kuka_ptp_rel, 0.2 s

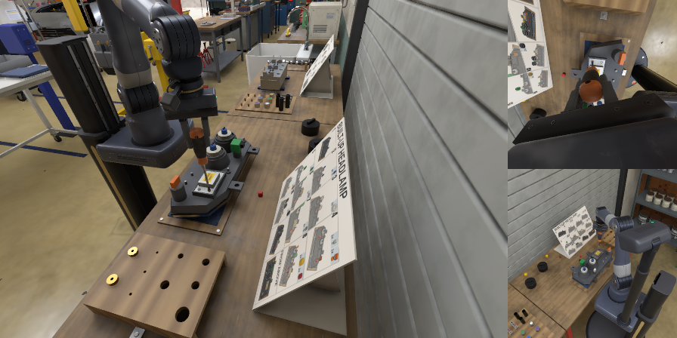R joints 37 23 84 0 73 32, 399 -257 1115, 0 0 -100, -93 -36 0, 32. Torso joints 561. Base. Camera 649 -701 1417, -20 76 -63, 97 23 -3

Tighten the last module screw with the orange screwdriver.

PTP_REL {A1 0.03, A2 -0.02, A3 0.04, A4 -0.09, A5 0.04, A6 24.09}
GRIP(0.0)
